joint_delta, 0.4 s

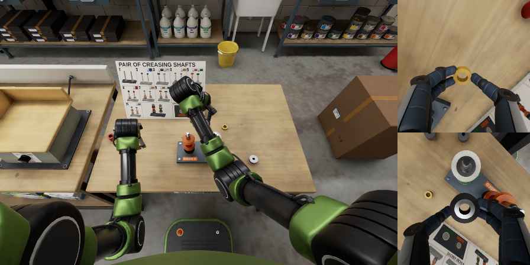R joints -31 29 88 -43 -109 -126, 561 -25 195, -15 -13 -98, -71 70 2, 42, tips 0 -29 144, 12 31 146, -12 30 146. L joints 6 0 111 -13 -72 -161, 516 289 96, 1 0 -100, 91 42 1, 25, tips 0 21 145, 12 -21 146, -12 -22 146. Torso joints 706. Base. Head 0 58. Camera 103 1 857, 52 0 -85, 0 -100 0

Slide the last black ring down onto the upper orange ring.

R448484598523518349485t500519494i500483496m500483496 L500500500500500500485t500492498i500507498m500508498 B500500500
